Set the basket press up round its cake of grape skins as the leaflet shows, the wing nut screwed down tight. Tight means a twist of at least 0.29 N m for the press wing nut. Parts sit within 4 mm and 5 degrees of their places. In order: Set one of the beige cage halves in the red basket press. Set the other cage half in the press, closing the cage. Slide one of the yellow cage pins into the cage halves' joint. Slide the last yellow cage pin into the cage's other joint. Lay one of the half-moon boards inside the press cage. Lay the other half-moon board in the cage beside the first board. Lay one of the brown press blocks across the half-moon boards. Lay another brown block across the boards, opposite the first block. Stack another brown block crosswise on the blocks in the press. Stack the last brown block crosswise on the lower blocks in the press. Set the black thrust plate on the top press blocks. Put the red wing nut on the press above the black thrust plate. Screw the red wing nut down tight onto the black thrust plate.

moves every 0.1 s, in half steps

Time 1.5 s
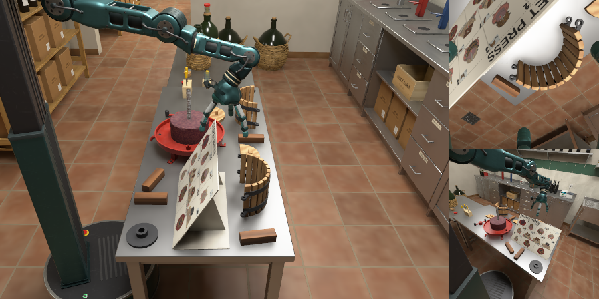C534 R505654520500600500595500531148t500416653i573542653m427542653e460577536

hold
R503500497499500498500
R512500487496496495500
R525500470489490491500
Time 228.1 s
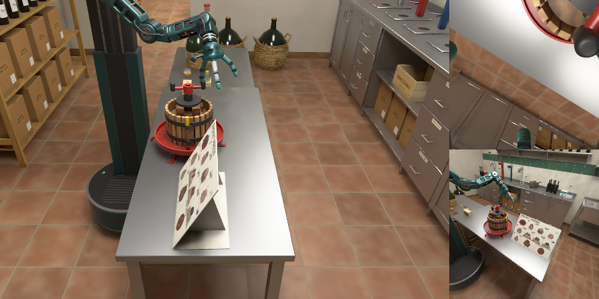C534 R498655612524596486500515599148t500416653i575544651m427542652e422618655

R501500398
R468500403i496498502
R442500415
R419502441
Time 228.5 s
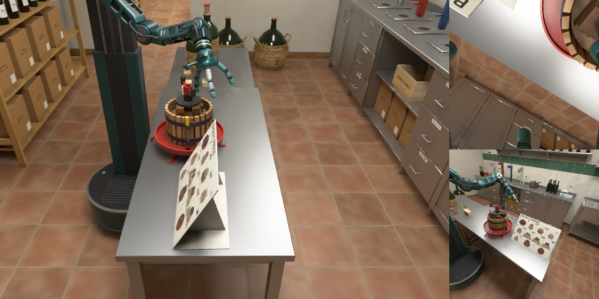C534 R491655590525596486500515599148t500415653i572541653m427542652e420616645

R404502467
R399502501
R405502528i501500499
R420502557
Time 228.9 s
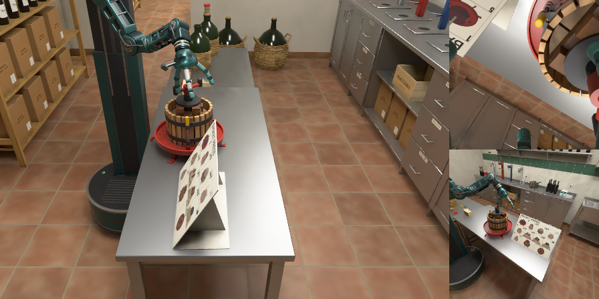C534 R470655592526595485500515599148t500416653i570540654m427542652e405629647

R440502580i503502498
R470502596
R501502601i503502498
R534502596
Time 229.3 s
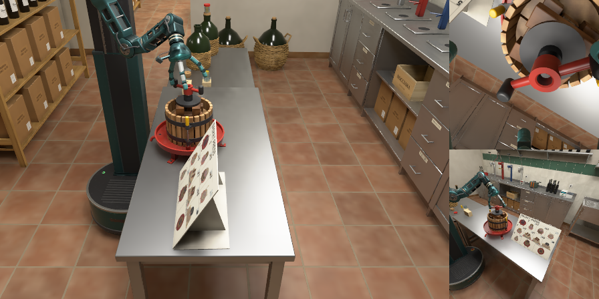C534 R465655612526595485500516599148t500416653i573542652m427542652e397636658

R559502582i502501499
R581502559
R594502534
R599500501
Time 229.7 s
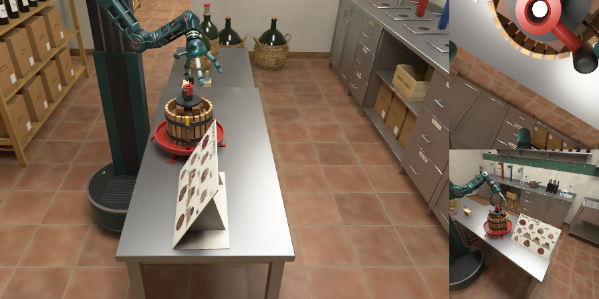C534 R483656623525596485500515599148t500416653i575543651m427542652e407631662

R594500471i499500501
R579500441
R560500420i498499502
R530500404i497498502
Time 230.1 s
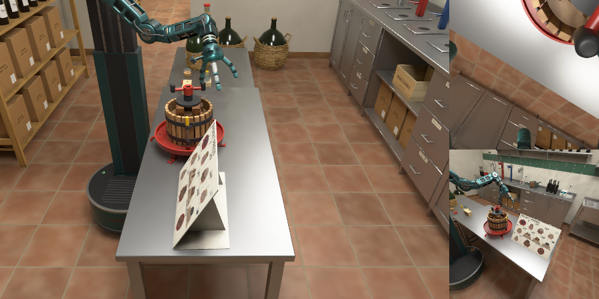C534 R499656609524596486500515599148t500415653i576544651m427542652e421618655

R501500398i496498502
R468500403i496498502
R443500417i496498501
R419502441
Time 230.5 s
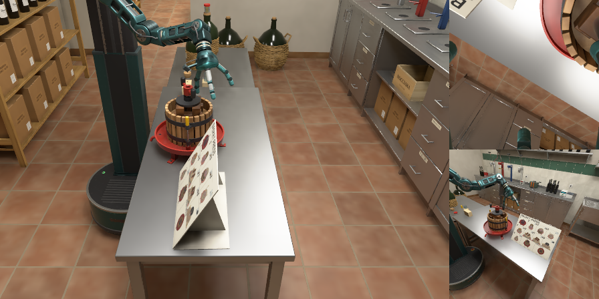C534 R491656590525596486500515599148t500415653i571541653m427542652e419616645

R404502467
R401502499
R403502529i502501499
R418502559
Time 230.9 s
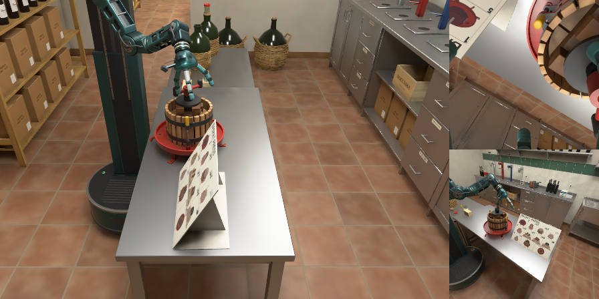C534 R472656590526595485500515599148t500416653i570540654m427542652e404629647

R441502581i503502499
R471502595i504502499
R499502599
R532502594
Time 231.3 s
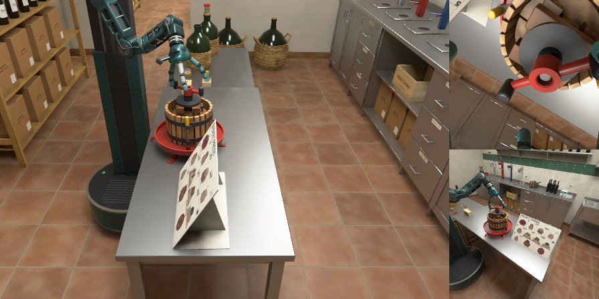C534 R465657612526595485500516599148t500416653i573542653m427542652e396636658

R559502582i502501499
R581502559
R588502537
R560500517i499499500
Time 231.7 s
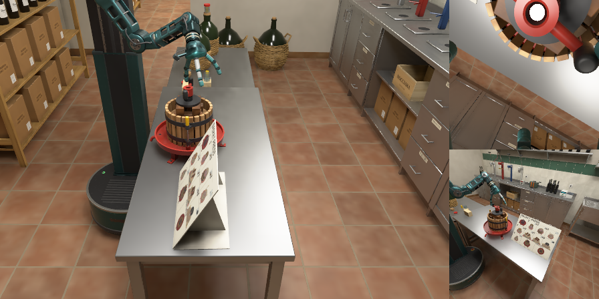C534 R480657622525596485500515599148t500416653i575544652m427542652e406632662

hold
hold
Ri498499501
hold
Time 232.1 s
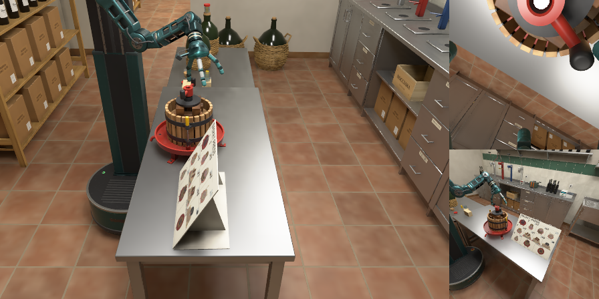C534 R482657623525596485500515599148t500415653i574543652m427542652e408630662

hold
R542502484
R579502465
R583500440
